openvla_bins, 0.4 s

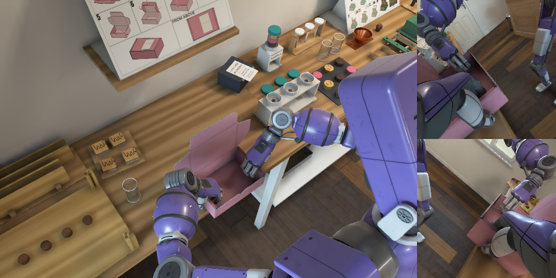R 170 111 1277, -6 60 80, -71 54 -45, 4, tips 15 49 123, 21 68 124, 4 67 124, -12 65 120. L -6 216 1188, -11 62 77, -85 34 -40, 34, tips 16 -30 124, 21 -80 125, 4 -78 125, -13 -73 122. Base. Camera 1121, 2 -59 -81

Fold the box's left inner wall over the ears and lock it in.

128 128 128 128 128 128 0 128 128 128 128 128 128 128 128 128 128 128 128 126 128 127 128 128 128 79 128 125 128 127 127 128 127 127 128 128 128 128 128 128 128
